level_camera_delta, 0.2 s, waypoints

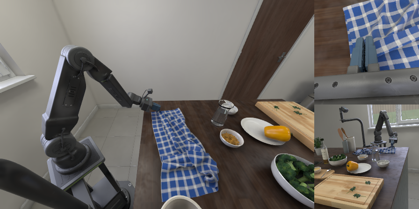R 4 424 541, 91 41 -1, 2 -8 -100, 2. Camera 492, 0 59 81, 100 0 0

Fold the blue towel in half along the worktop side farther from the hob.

R486511500500500488502
